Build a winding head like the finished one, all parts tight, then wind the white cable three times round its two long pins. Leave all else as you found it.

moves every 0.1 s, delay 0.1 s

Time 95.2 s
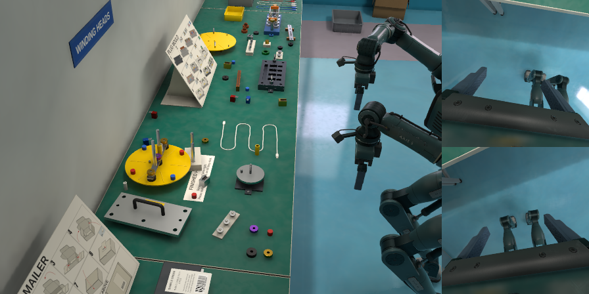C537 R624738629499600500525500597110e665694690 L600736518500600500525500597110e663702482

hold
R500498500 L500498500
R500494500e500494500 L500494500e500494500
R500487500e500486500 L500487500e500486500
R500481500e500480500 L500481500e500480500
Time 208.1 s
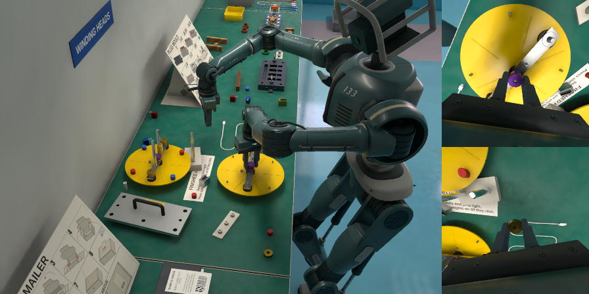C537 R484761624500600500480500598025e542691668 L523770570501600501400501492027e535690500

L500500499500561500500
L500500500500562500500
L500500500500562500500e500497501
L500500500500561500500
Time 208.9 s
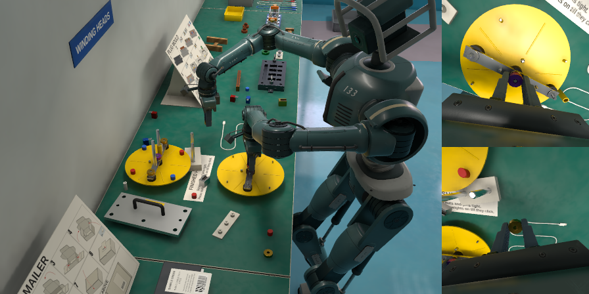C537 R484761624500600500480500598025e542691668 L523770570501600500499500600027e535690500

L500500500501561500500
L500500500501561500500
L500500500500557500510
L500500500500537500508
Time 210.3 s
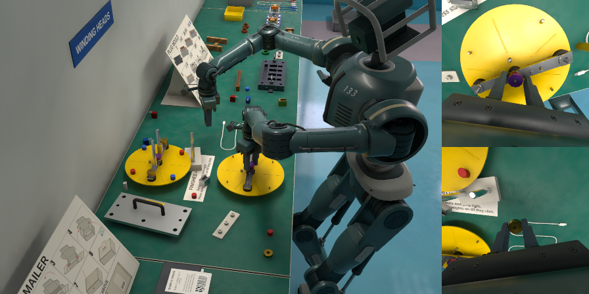C537 R484761624500600500480500598025e542691668 L523770570501600500552500586035e535691500

L500500500500439500500
L500500500500439500500
L500500500500439500500
L500500500500439500500e500497500
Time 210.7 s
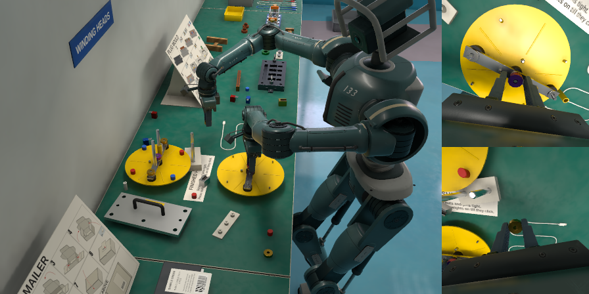C537 R484761624500600500480500598025e542691668 L523770570501600500466500594035e535691500

L500500500500439500500
L500500500500439500500
L500500500500439500500
L500500500500438500500
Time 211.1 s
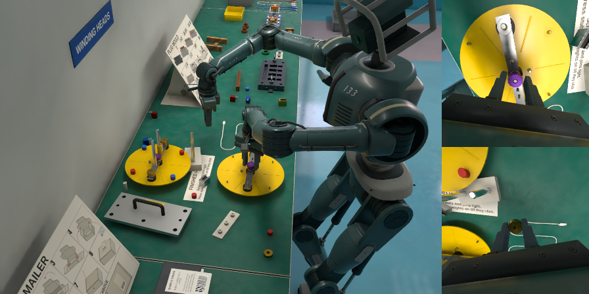C537 R484761624500600500480500598025e542691668 L523770570501600500406500534035e535690500

L500500500500440500500
L500500500500440500500e499496501
Re500499500 L500500500500438500500
L500500500500438500500
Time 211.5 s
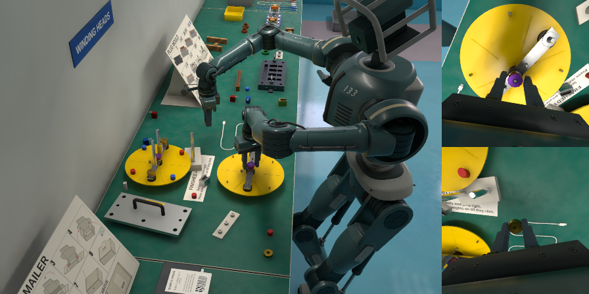C537 R484761624500600500480500598025e542691668 L523770570501600500414501450035e535689500

L500500500500439500500
L500501499500439500500
L500500500500440500500
L500500500500439500500
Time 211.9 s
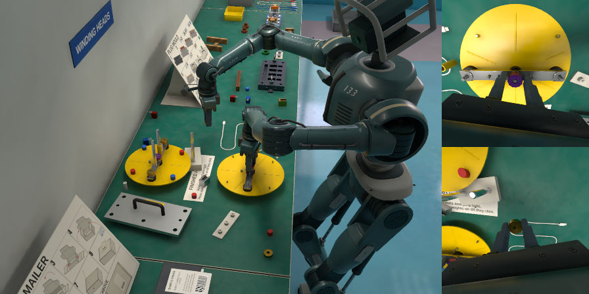C537 R484761624500600500480500598025e542691668 L523770570500600501484501401035e535689500

L500500500500439500500
L500500500500438500500
L500500500500442500465
L500500500500463500500e499497501
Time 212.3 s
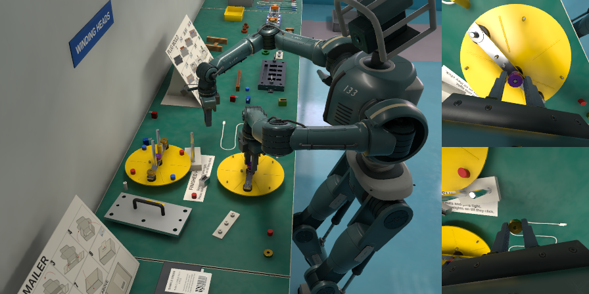C537 R484761624500600500480500598025e542691668 L523770570500600501565500424034e535689500

L500500500500485500500
hold
L500500500500504499500
L500500500500525500500
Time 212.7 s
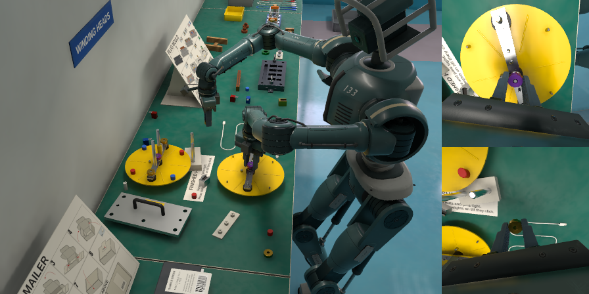C537 R484761624500600500480500598025e542691668 L523770570500600501581500441027e535688500

L500500500500547500500
L500500500500558500500
L500500500500561500500
L500500500500562500500
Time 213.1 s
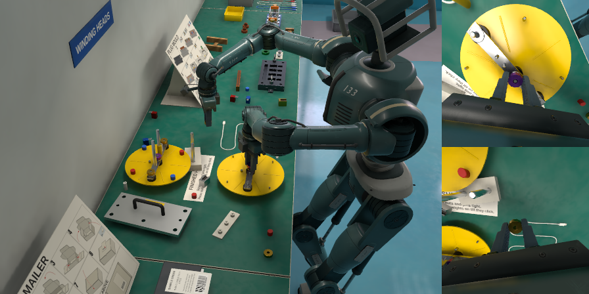C537 R484761624500600500480500598025e542691668 L523770570501600501528500404027e535689500

L500500500500562500500
L500500500500561500500
L500500500500561500500
L500500500500561500500
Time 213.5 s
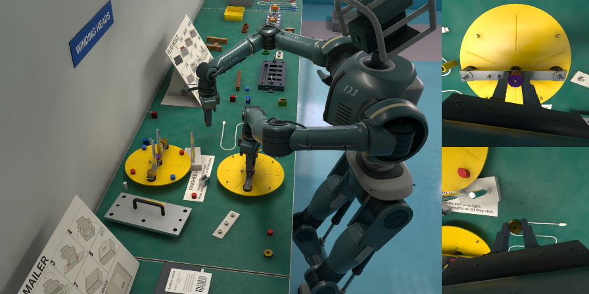C537 R484761624500600500480500598025e542691668 L523770570501600500443501418027e535690500

L500500499500561500500
L500500499500562500500
L500500499500561500500
L500500499501561500500
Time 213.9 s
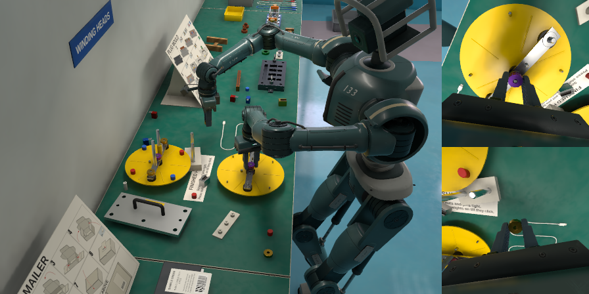C537 R484761624500600500480500598025e542691668 L523770570501600500400501491027e535690500

L500500499501562500500
L500500499500561500500
L500500499500561501500
L500500499500561501500
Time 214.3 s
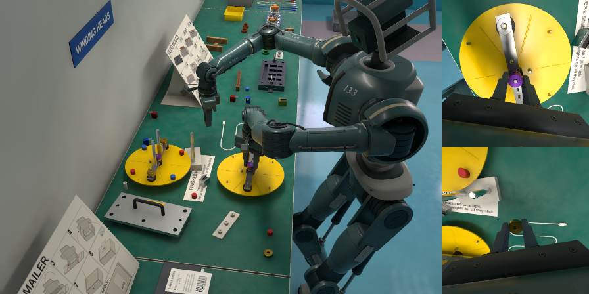C537 R484761624500600500480500598025e542691668 L523770570501600501430500571027e535691500

L500500500500561501500
L500500500500561500500
L500500500500562500500
L500499500500562500500
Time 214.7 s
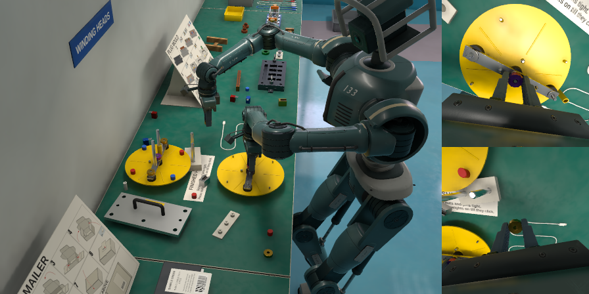C537 R484761624500600500480500598025e542691668 L523771570501600500509500600027e535691500

L500499500500562500500
L500499500500562500500
L500499500500558500510
L500499500500537500508
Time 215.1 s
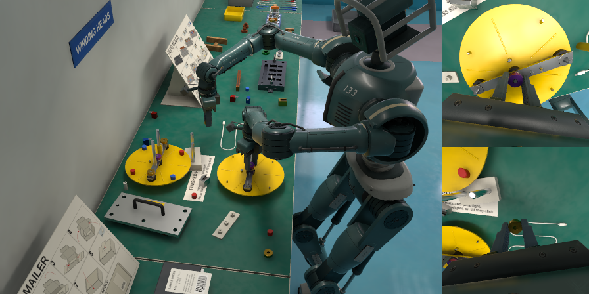C537 R484761624500600500480500598025e542691668 L523771570501600500583499556027e535691500

hold
hold
L500500500500500500500
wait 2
L500500500500476500500
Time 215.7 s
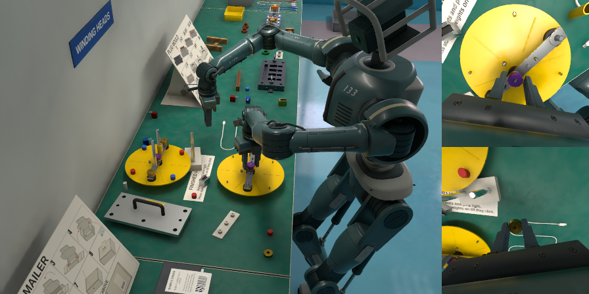C537 R484761624500600500480500598025e542691668 L523770570501600500593499536035e535691500

L500501500500451500500e500498499
L500501500500440500500
L500500500500439500500
L500499500500438500500
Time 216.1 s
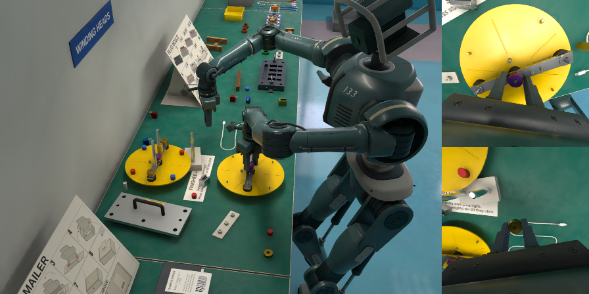C537 R484761624500600500480500598025e542691668 L523771570501600500552499586035e535691500

L500500500500439500500
L500500500500438500500
L500500500500439500500e500497500
L500500500500439500500
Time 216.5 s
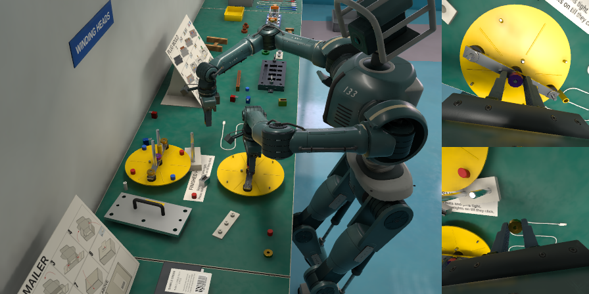C537 R484761624500600500480500598025e542691668 L523770570500600500467500594035e535691500

L500500500500438500500
L500501500500438500500
L500501500500439500500
L500500500500439500500e500497500
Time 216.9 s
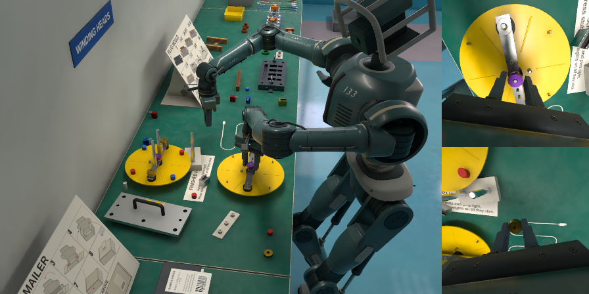C537 R484761624500600500480500598025e542691668 L523771570500600500406500534035e535690500

L500500500500440500500
L500500500500439500500
L500500500500439500500
L500500500500439500500
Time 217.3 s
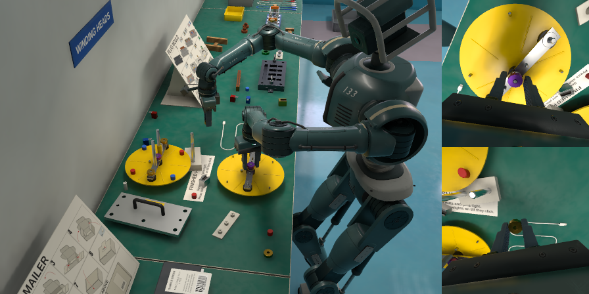C537 R484761624500600500480500598025e542691668 L523771570501600500413501450035e535690500

L500500500500439500500
L500500500500439500500e500497500
L500500500500439500500
L500500500500438500500
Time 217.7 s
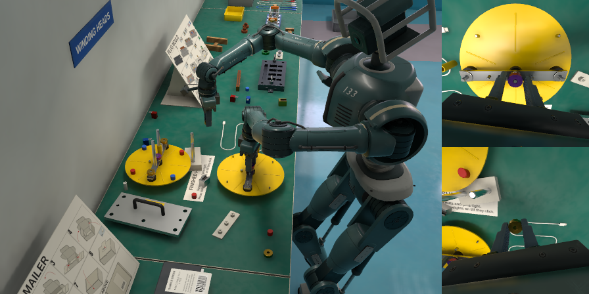C537 R484761624500600500480500598025e542691668 L523771570501600500472501404035e535690500

L500500500500439500500
L500500500500439500500
L500500500500443500465e499497502
L500500500500463500500
